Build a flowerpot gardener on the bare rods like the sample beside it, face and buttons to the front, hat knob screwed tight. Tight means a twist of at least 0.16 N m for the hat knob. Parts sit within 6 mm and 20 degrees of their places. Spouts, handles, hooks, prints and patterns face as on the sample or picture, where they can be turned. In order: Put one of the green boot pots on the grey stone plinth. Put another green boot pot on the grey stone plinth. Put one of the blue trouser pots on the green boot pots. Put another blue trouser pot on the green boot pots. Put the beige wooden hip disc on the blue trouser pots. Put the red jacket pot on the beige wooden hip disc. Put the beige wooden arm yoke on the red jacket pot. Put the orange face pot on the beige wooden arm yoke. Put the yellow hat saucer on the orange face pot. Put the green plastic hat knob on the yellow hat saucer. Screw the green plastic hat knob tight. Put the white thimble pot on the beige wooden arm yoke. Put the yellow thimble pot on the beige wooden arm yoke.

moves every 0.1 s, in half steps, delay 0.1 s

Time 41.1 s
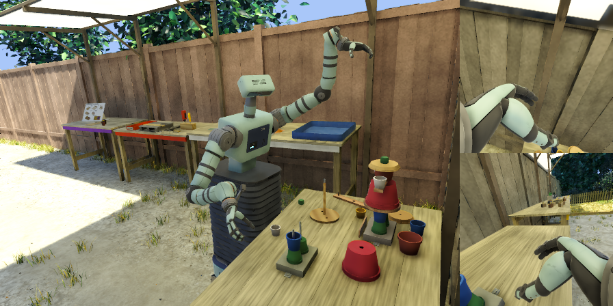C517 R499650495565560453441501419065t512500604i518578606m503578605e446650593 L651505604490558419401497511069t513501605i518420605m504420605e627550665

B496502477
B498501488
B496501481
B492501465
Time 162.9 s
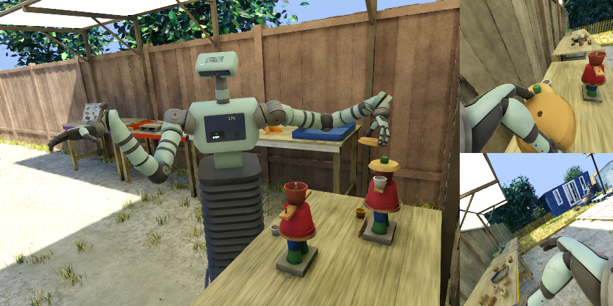C517 R379550474526526407404500473080t513478596i518600598m504601598e421603543 L647593559452587492484500599081t514515601i517409603m503405602e622584635

L406498440499498496500
L406498440498496497500e498518484
L408498439498496497500e501516477
L408496439499498496500e507502472
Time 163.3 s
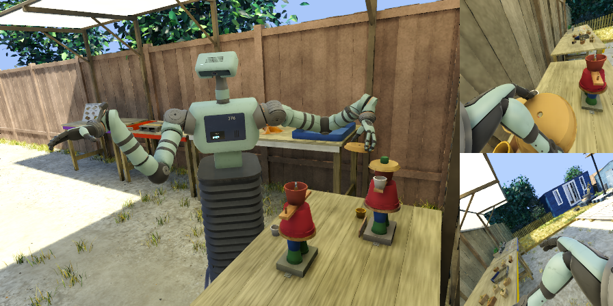C517 R379550474526526407404500473080t513478596i518600598m504601598e421603543 L625594544456589491481500598081t513516600i517410604m503406602e621589633

L406496440499498496500e511494464
L407498442499496496500e512490459
L406498440499496496500e514482452
L406496440499496496500e517470443
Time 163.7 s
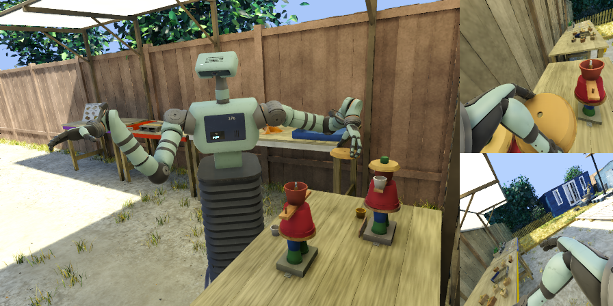C517 R379550474526526407404500473080t513478596i518600598m504601598e421603543 L608594533460591492480500598081t513516601i517410604m503406602e623587627

L409496441499496496500e517462435
L408496439499498496500e515454426
L405496439499498496500e510444413
L406498440499496496500e503446406
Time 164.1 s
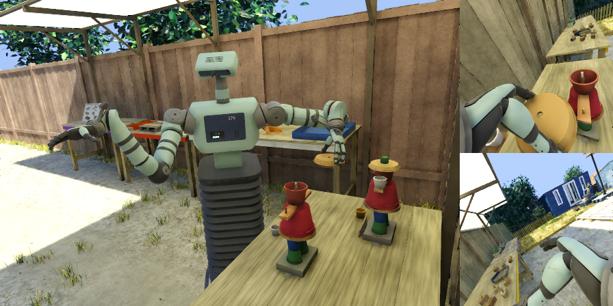C517 R379550474526526407404500473080t513478596i518600598m504601598e421603543 L585595517464593492478499597081t513516601i517410604m503406602e627575608

L409496441498496497500e491464397
L410494439498496497500e480496388
L412496441499496496500e465524382
L410494442499498496500e453530383
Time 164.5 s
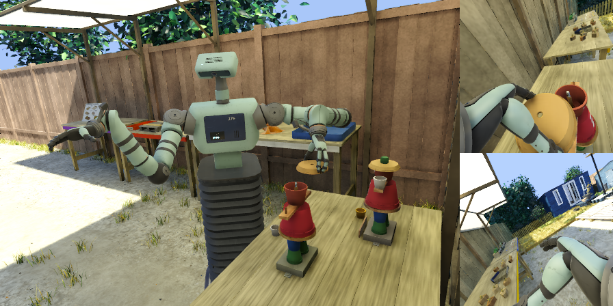C517 R379550474526526407404500473080t513478596i518600598m504601598e421603543 L569596506467594492475500597081t513516601i517410604m503406602e626571591

L418502449499498496500e451532400
L437516462e454534427
L459520475t498492502i500511503
L483522490
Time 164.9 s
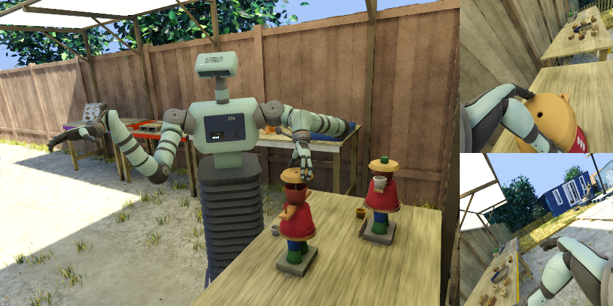C517 R379551473526526407404500473080t513478596i518600598m504601598e422603543 L553599495470595492474500596081t513516601i517410604m503406602e616577570

L496516501499500498500
L500506503
hold
hold
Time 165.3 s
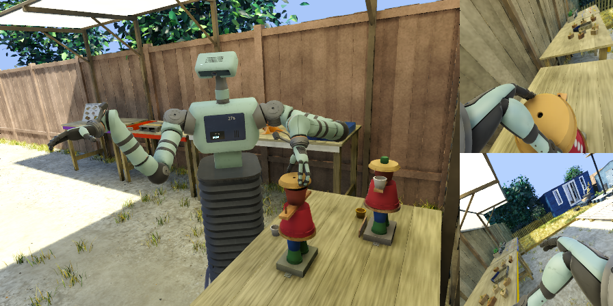C517 R379550474526526407404500472080t513478596i518600598m504601598e421603543 L552602494471595492474500596081t512516600i518410604m504406602e614580568

L502500499498500504500
L506502498496500508500
L506502498494500509500
L504502499496500508500t501492502i499511503
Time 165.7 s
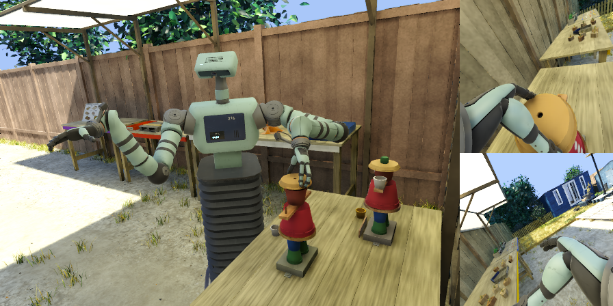C517 R379551474527526407404500472080t513478596i518600598m504601598e421603543 L553603494467594490474501596081t512516600i518410604m504406602e614582569

L502506499496500505500
L500510500
L498512501
L500514503
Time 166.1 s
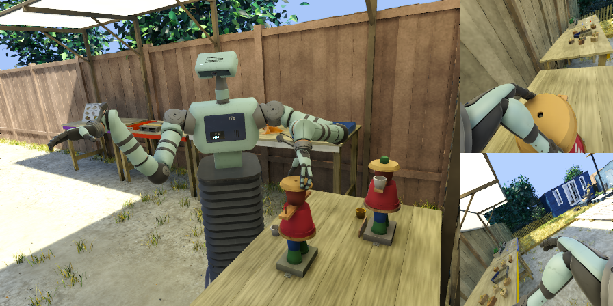C517 R379550474527526407404500472080t513478596i518600598m504601598e421603543 L553605493464593488474502596081t513517600i518410604m504407602e615584571

L500514503
L500512503
hold
hold
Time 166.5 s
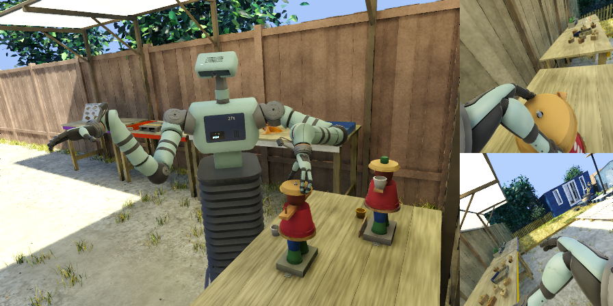C517 R379550474527526407404500472080t513478596i518600598m504601598e421603543 L553608493464593488474502596081t513517600i518410604m504407602e615586572

hold
Lt500496501i500505502m500501500
Lt499500500i500499500m500500501
Lt500501499m500499499
Lt500502499i500499500m500498499
Lt500502499i500498499m500498498
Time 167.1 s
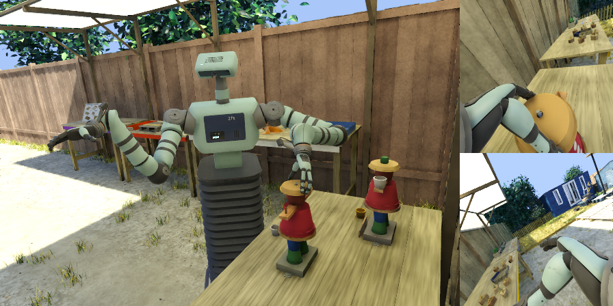C517 R379550474527526407404500472080t513478596i518600598m504601598e421603543 L553608493464593488474502596081t513518599i518409603m504406602e615586572

Lt500502499i500497499m500497498
Lt500506496i500488493m500491494
Lt502508494i500487491m500488493
Lt500506495i500488491m500492495
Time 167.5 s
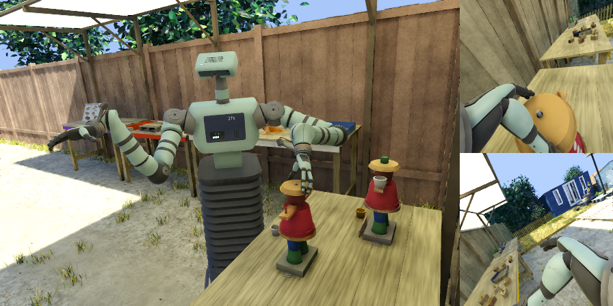C517 R379550474527526407404500472080t513478596i518600598m504601598e421603543 L553608493464593488474502596081t514525596i518400599m503397596e615586572

Lt499503497i500492493m500497498
Li500494495
Li500496496
Li500497497
Li500497497
Li500497497
Li500497497
Li500497497
Li500497497
Li500497497
Li501498497
Li501498497
Li500498497
Li500497497
Li500497497
Li500497497
Li500497497
Li500497497
Li500497497
hold
Li501497497
Li501497497
Li500497497
Li500497497
Li500498497
Li500498497
Li500497497
Li500497497
Li500497497
Li501497497
Li501497497
Li500497497
Li500497497
Li500498497
Li500498497
Li500497497
Li500497497
Li500497497
Li500497497
Li501497497
Li501497497
Li500497497
Li500498497
Li500498497
Li500497497
Li500497497
Li500497497
Li500497497
Li501497497
Li501497497
Li500497497
Li500498497
Li500498497
Li500497497
Li500497497
Li500497497
Li500497497
Li500497497
Li501497497
Li501497497
Li500497497
Li500498497
L500494503i500498497
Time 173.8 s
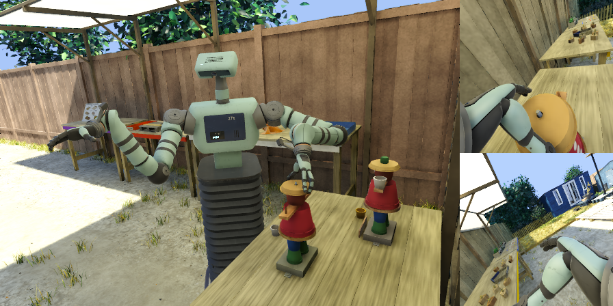C517 R379550474527526407404500472080t513478596i518600598m504601598e421603543 L553608493464593488474502596081t513528593i518394595m503394594e615586572

L502486503i500498497
L505472504i500497497
L508456501498498504500i500497497
L509446498498498511500i500497497
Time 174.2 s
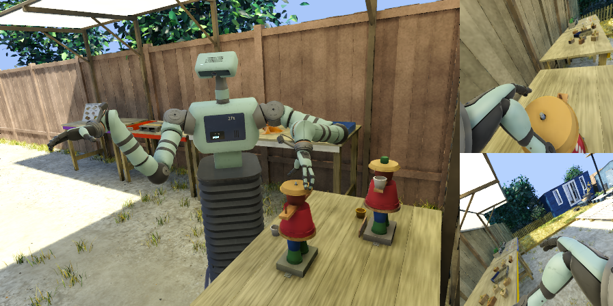C517 R379550474527526407404500472080t513478596i518600598m504601598e421603543 L554605493464592488473502596081t513528593i517395596m503394594e615585572

L504452492495498521500i501497497
L501464484493498528500i501497497
L499474481491498532500i500497497
L495476479491498534500i500497497
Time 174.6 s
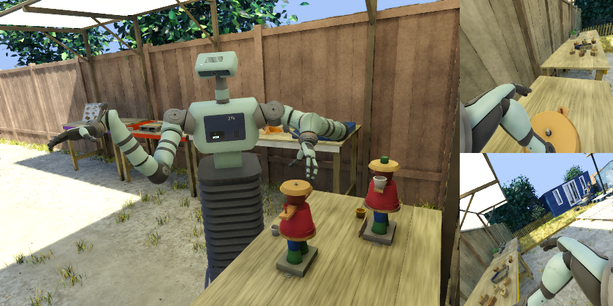C517 R379550474527526407404500472080t513478596i518600598m504601598e421603543 L554595490447583483471501596081t513528593i518394596m503394594e617583574

L495478479491496534500i500497497
L496480481489496533500i500497497e486542505
L494480482489496533500i500497497
L493480480489496536500i500497497
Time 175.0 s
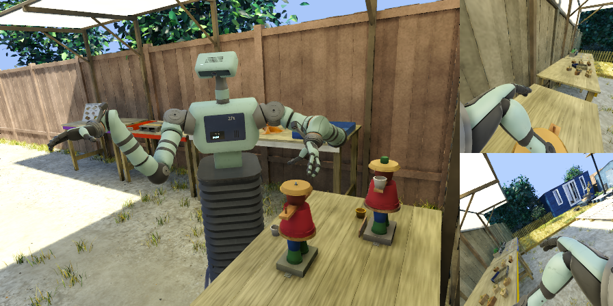C517 R379550474527526407404500472080t513478596i518600598m504601598e421603543 L553591485430568477469501595081t513528593i518394595m503394594e615589575

L493480480489496536500i500498497
L493482480489496533500i500498497
L494480482488496531500i501498497
L494482485490498530500i501497497
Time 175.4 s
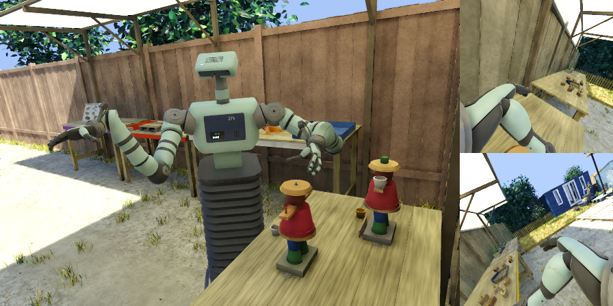C517 R379550474527526407404500472080t513478596i518600598m504601598e421603543 L551586480416546470466500594081t513528593i517395596m503394594e611597576

L495484486491498524500i500497497
L494488489493498520500i500497497
L497490492495498514500i500497497
L498492497496498508500i500497497
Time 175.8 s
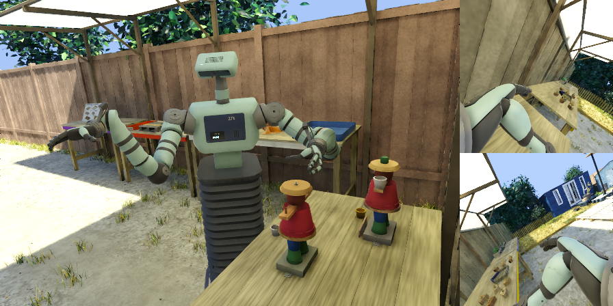C517 R379550474527526407404500472080t513478596i518600598m504601598e421603543 L550583477410528467465500594081t513528593i518395596m503394594e607603575

Li500497497
Li500497497
Li500497497
Li501497497
Li501497497
Li500497497
Li500498497
Li500498497
Li500498497 B500500501
Li500497497 B501499506
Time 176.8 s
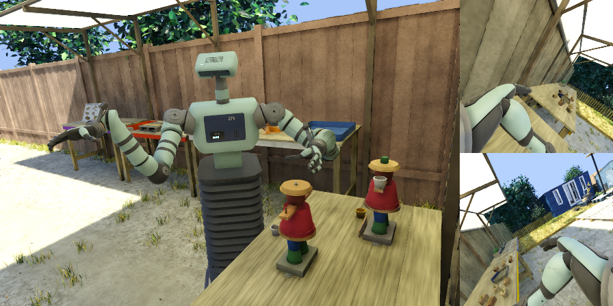C517 R379550474527526407404500472080t513478596i518600598m504601598e421603543 L550583476410526466465500593081t513528593i518395596m503394594e606605575

Li500497497 B502499515
Li500497497 B503498525
Li500497497 B504496534
Li501497497 B505495543
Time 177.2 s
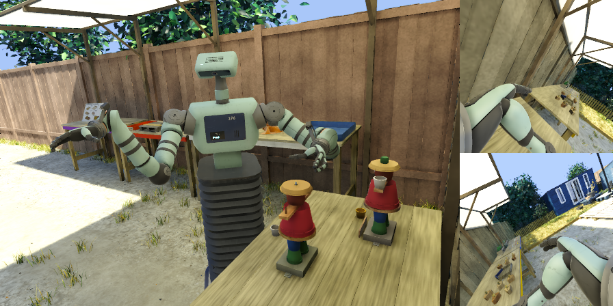C517 R385550468531526408405500468080t513478596i518600598m504601598e424603540 L555583478411526462461500592081t513528593i517395596m503394594e607605579

Li501497497 B506495552
Li500497497 B507495559
Li500497497 B508494565
Li500497497 B508493571
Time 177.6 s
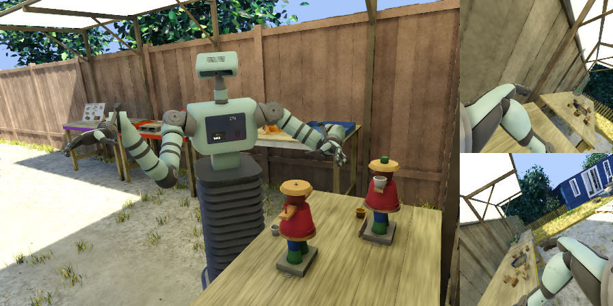C517 R407551451544526414411500454080t513478596i518600598m504601598e435603527 L574582487418526449447501585081t513528593i518394596m503394594e610605594

Li500497497 B508493575
Li500497497 B509493577
Li500498497 B510492579
Li500498497 B510492579
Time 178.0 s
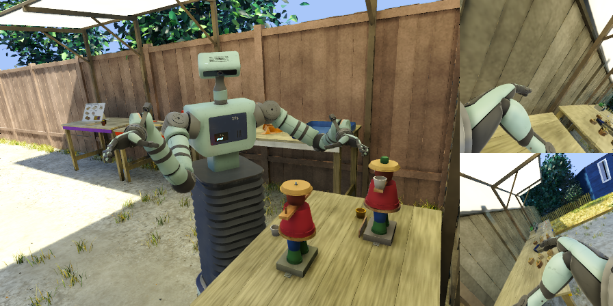C517 R450550430564526428426500433080t513478596i518600598m504601598e460603510 L602582507434526430427501569081t513528593i517394595m503394594e608605624

Li500498497 B509493578
Li501497497 B509493576
Li501497497 B509493573
Li501497497 B508493568
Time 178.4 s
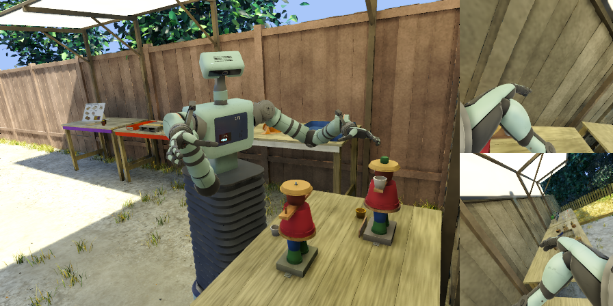C517 R487551421578526443441500419080t513478596i518600598m504601598e478603503 L620583528450526417415500552081t513528593i517395596m503394594e603605641

Li500497497 B507494561
Li500497497 B506495554
Li500497497 B506495547
Li500497497 B505496538
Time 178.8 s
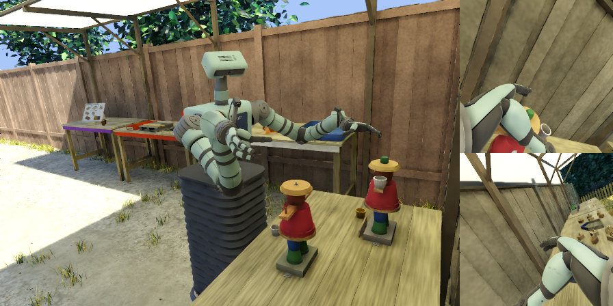C517 R526551421588526461459500409080t513478596i518600598m504601598e501603498 L634583554468526409406500533081t513528593i518394596m503394594e593605661

Li500497497 B503497529
Li500497497 B502498519
Li500497497 B501499509
Li500497497
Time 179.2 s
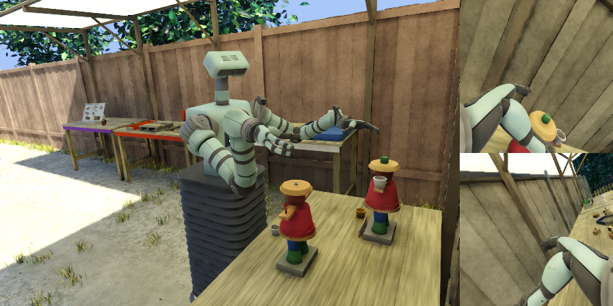C517 R540550423591526468467500406080t513478596i518600598m504601598e508603498 L637583563476526407403500525081t513528593i518394595m503394594e589605667

Li500498497
Li500498497
Li500498497
Li501497497
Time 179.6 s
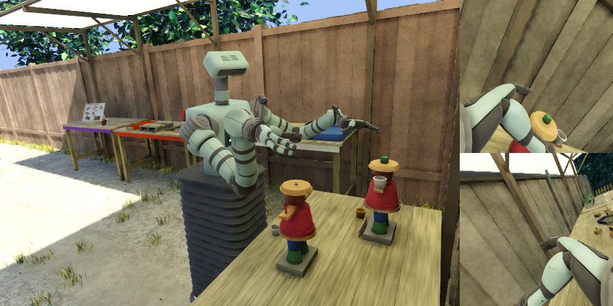C517 R540550423591526468467500406080t513478596i518600598m504601598e508603498 L637583564476526407403500525081t513528593i517395596m503394594e589605666

Li501497497
Li500497497
Li500497497
Li500497497
Li500497497
Li500497497
Li500497497
Li500497497
Li500497497
Li501497497
Li501497497
Li500498497
Li500498497
Li500498497
Li500497497
Li500497497
Li500497497
Li500497497
hold
Li501497497
Li501497497
Li500497497
Li500497497
Li500497497
Li500497497
Li500498497
Li500498497
Li500498497
Li501497497
Li501497497
Li500497497
Li500497497
Li500497497
Li500497497
Li500497497
Li500497497
Li500497497
Li500497497
Li501497497
Li501498497
Li500498497
Li500498497
Li500497497
Li500497497
Li500497497
Li500497497
Li500497497
Li501497497
Li501497497
Li500497497
Li500497497
Li500497497
Li500497497
Li500498497
Li500498497
Li500498497
Li500497497
Li501497497
Li501497497
Li500497497
Li500497497
Li500497497
Li500497497
Li500497497
Li500497497
Li500497497
Li501497497
Li501497497
Li500498497
Li500498497
Li500498497
Li500497497
Li500497497
Li500497497
Li500497497
Li500497497
Li501497497
Li501497497
Li500497497
Li500497497
Li500497497
Li500497497
Li500498497
Li500498497
Li500498497
Li501497497
Li501497497
Li500497497
Li500497497
Li500497497
Li500497497
Li500497497
Li500497497
Li500497497
Li500497497
Li501497497
Li501497497
Li500498497
Li500498497
Li500498497
Li500497497
Li500497497
Li500497497
Li500497497
hold
Li501497497
Li501497497
Li500497497
Li500497497
Li500497497
Li500497497
Li500498497
Li500498497
Li500498497
Li501497497
Li501497497
Li500497497
Li500497497
Li500497497
Li500497497
Li500497497
Li500497497
Li500497497
Li500497497
Li501497497
Li501498497
Li500498497
Li500498497
Li500497497
Li500497497
Li500497497
Li500497497
Li500497497
Li501497497
Li501497497
Li500497497
Li500497497
Li500497497
Li500497497
Li500498497
Li500498497
Li500498497
Li500497497
Li501497497
Li501497497
Li500497497
Li500497497
Li500497497
Li500497497
Li500497497
Li500497497
Li500497497
Li501497497
Li501497497
Li500498497
Li500498497
Li500498497
Li500497497
Li500497497
Li500497497
Li500497497
Li500497497
Li501497497
Li501497497
Li500497497
Li500497497
Li500497497
Li500497497
Li500498497
Li500498497
Li500498497
Li501497497
Li501497497
Li500497497
Li500497497
R496500505500498500500t500504503i500494504m500494504 Li500497497
R494506512500494500500t500510507i500488507m500489507 Li500497497
R489518523500490500500t500511506i500487507m500488506 Li500497497
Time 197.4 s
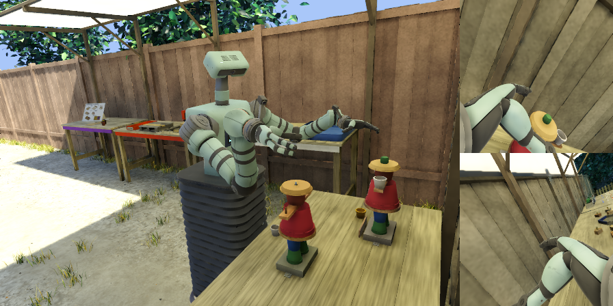C517 R540551424591526469468500405080t513480598i518598600m504598601e508603498 L637583563476526407403500525081t513528593i518395596m503394594e589605666

R485528536501484502500t500509504i500485504m500487503 Li500497497
R481538549500476503500t500509503i500488502m500488501e471540514 Li500497497
R477548559500470503500t500511502i500490500m500488500e450554512 Li500497497
R474556566502466503500i500489500m500488500e434560514 Li501497497
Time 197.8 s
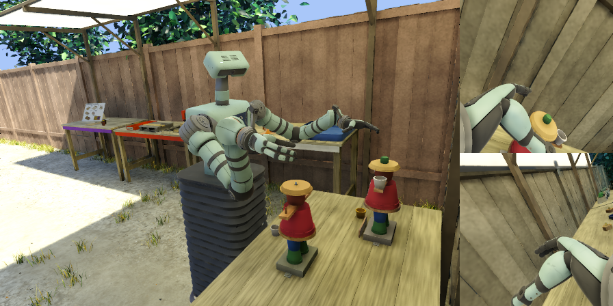C517 R536560435595528485484499401072t513494604i518578606m504580605e502613502 L637583564476526407403500525081t513528593i517394595m503394594e589605666

R475560571502462503500t500506500i500496500m500489500e423560520 Li501498497
R474562572500462503500t500508500i500496500m500495500e423558527 Li500498497
R473562575500462503500t500503500i500500499m499500500e409556528 Li500498497
R476562575501462504500t500507501i500494500m500498500e409550532 Li500497497
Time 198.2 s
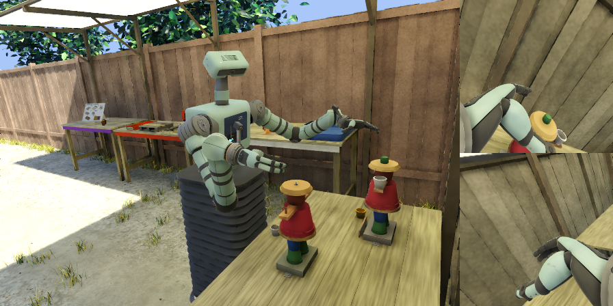C517 R532572449595529507508499400056t513503605i518572605m504571605e489623506 L637583563476526407403500525081t513528593i518395596m503394594e589605666

R475562573501462504500t500501500i500498500m500498500e425540540 Li500497497
R475562573500460503500t500502499e421536544 Li500497497
R478564574500460503500e413530544 Li500497497
R476562575500462503500t500503500e409522545 Li500497497
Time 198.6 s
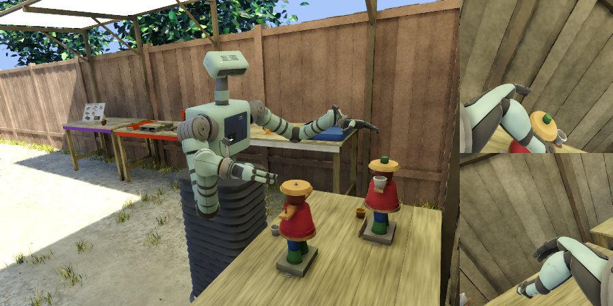C517 R527587466589532533535499406051t513506605i518570605m504570605e471632515 L637583563476526407403500525081t513528593i517395596m503394594e589605666

R476562575500462503500t500507500i500495500m500497500e415516546 Li501497497
R476562572500462503500t501516499i500490499m500495499e419508545 Li501497497
R478564574500462503500t500501500i500501500m500501500e423502544 Li500497497
R478562574498462504500 Li500497497
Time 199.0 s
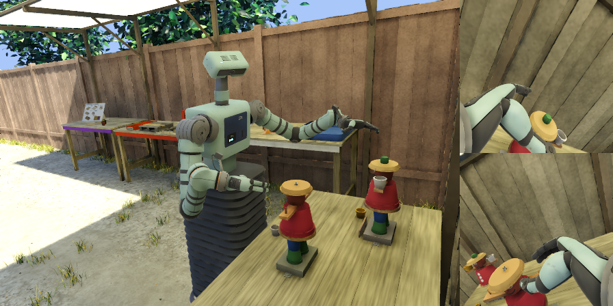C517 R521601483576534555559499419037t513516604i518563605m504567605e453636525 L637582563476526407403500525081t513528593i518394596m503394594e589605666

R478560571498462504500e437494536 Li500497497
R480554564500466503500m500501500e445492530 Li500497497
R483546555500472503500 Li500498497
R487536542498480501500 Li500498497
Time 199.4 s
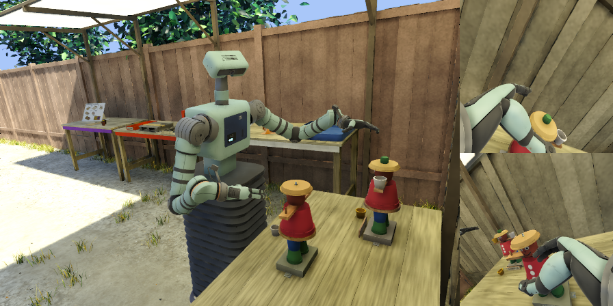C517 R516615499557537573579500438047t513510605i518570605m504570605e439635536 L637583564476526407403500525081t513528593i517394595m503394594e589605666

R491522529498486501500 Li500497497
R495512516500490500500 Li500497497
Li501497497
Li501497497
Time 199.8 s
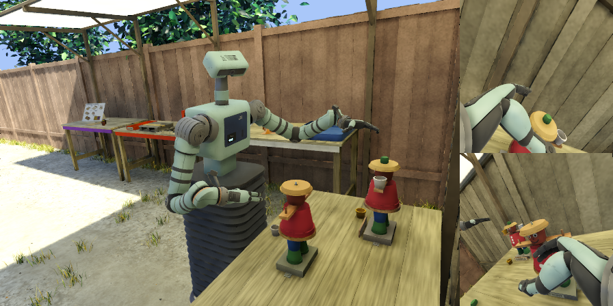C517 R515618504552537577583500444047t513509605i518570605m504570605e437635538 L637583563476526407403500525081t513528593i517394596m503394594e589605666

Li500497497
Li500497497
Li500497497
Li500497497
R497500500 Li500498497
R496500498 Li500498497
Li500498497
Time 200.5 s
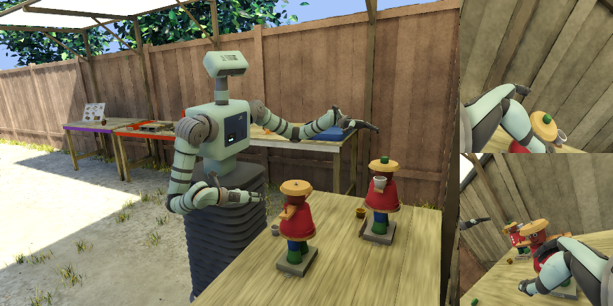C517 R515619503552537577583500444047t513509605i518570605m504570605e437635538 L637583563476526407403500525081t513528593i517394596m503394594e589605666

Li501497497
Li501497497
Li500497497
Li500497497
Li500497497
Li500497497
Li500497497
Li500497497
Li500497497
Li500497497
Li501497497
Li501498497
Li500498497
Li500498497
Li500497497
Li500497497
Li500497497
Li500497497
Li500497497
Li501497497
Li501497497
Li500497497
Li500497497
Li500497497
Li500497497
Li500498497
Li500498497
Li500497497
Li500497497
Li501497497
Li501497497
Li500497497
Li500497497
Li500497497
R501498504498500501500 Li500497497
R506502511497498502500 Li500498497
R513506520495494504500e495498496 Li500498497
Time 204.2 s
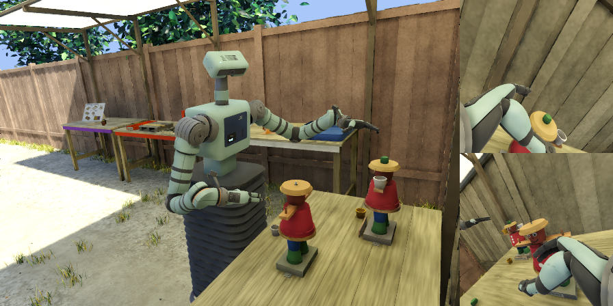C517 R515619504551538577583500445047t513509605i518570605m504570605e437635538 L637583563476526407403500525081t513528593i517394595m503394594e589605666

R523512535490490507500e495498496 Li500498497
R534520549486486508500e508504504 Li501497497
R544524562482482509500e510504500 Li501497497
R550528575478480511500e515506496 Li500497497
